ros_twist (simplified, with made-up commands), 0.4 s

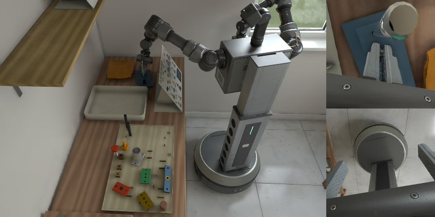R 376 -89 994, 0 0 -100, 0 -100 0, 110. L 411 609 899, -31 21 -93, 55 83 1, 6. Base. Camera -1050 735 2063, 67 -12 -73, -20 -98 -2

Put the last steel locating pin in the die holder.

right_twist: {linear: {x: 0.000, y: 0.000, z: 0.000}, angular: {x: 0.00, y: 0.00, z: 0.00}}
right_gripper: {position: 0.110}
left_twist: {linear: {x: -0.001, y: 0.002, z: 0.011}, angular: {x: 0.00, y: 0.00, z: 0.00}}
left_gripper: {position: 0.005}
cmd_vel: {linear: {x: 0.000, y: 0.000}, angular: {z: 0.000}}
